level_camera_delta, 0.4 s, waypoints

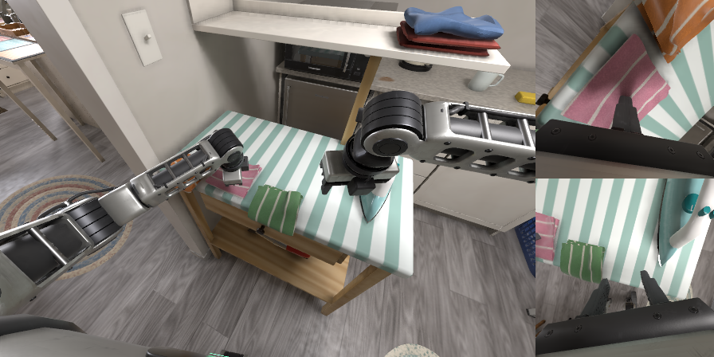R 156 338 270, 4 95 30, 100 -5 3, 54. L -103 478 432, -4 92 40, -10 -40 91, 0. Base. Head 9 49. Camera 1355, 0 75 66, 100 0 0

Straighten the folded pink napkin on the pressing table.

R500500500 L487503471499500500501 B500500500
